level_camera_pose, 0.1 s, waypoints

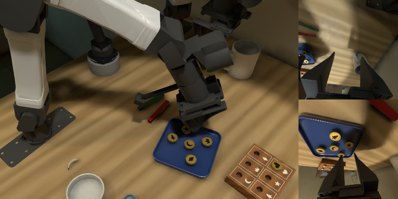R 106 531 431, 45 89 -1, 0 1 100, 33. L 151 428 668, 1 100 4, 63 -4 77, 75. Camera 582, 0 72 69, 100 0 0
R526633358545589499500501600033 L538607417501600504563496577075

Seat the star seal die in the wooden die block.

R523636359545589499499501600033 L538607417502600504564495577075
